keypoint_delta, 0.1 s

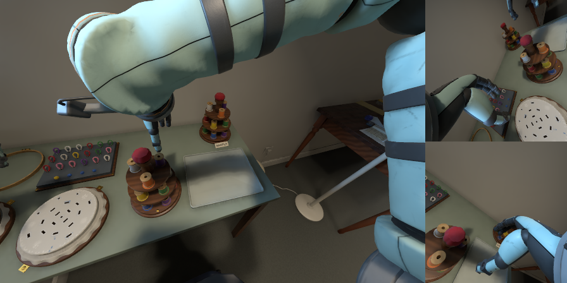R -97 229 244, -1 100 0, -5 0 100, 70, tips 13 -2 104, 20 80 105, 6 81 105. L -389 249 135, 1 100 0, -27 1 -96, 39, tips 12 -13 104, 20 -65 105, 5 -65 105. Base. Head -20 31. Camera 521, 6 71 71, 100 -9 0

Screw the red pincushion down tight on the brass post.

R547503511516499498487499503t500500500i500500500m500500500 L500500500498500496501501505t500500500i500499500m500500500 B500500500
